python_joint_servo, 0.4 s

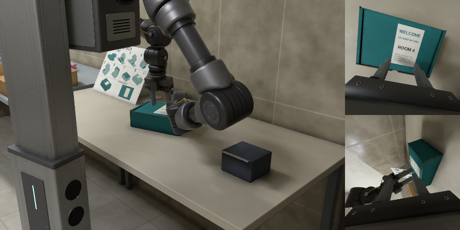R joints -10 45 -59 116 29 1 -66, 365 -158 944, 81 57 -15, -17 -2 -98, 50. L joints 75 -7 -113 86 -69 -23 9, 447 -24 897, 18 2 -98, 10 -99 0, 60. Torso joints 890. Base. Camera -715 -850 1353, 79 52 -34, 55 -83 0
right.servo_j([-0.179, 0.778, -1.024, 2.027, 0.513, 0.010, -1.148])
right.gripper.move(0.050)
left.servo_j([1.317, -0.122, -1.973, 1.494, -1.209, -0.400, 0.163])
left.gripper.move(0.060)
torso.move(0.890)
base.move(0.000, 0.000, 0.000)

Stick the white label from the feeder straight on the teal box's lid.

right.servo_j([-0.179, 0.777, -1.025, 2.025, 0.513, 0.011, -1.148])
left.servo_j([1.544, -0.034, -2.003, 1.835, -1.227, -0.300, 0.392])
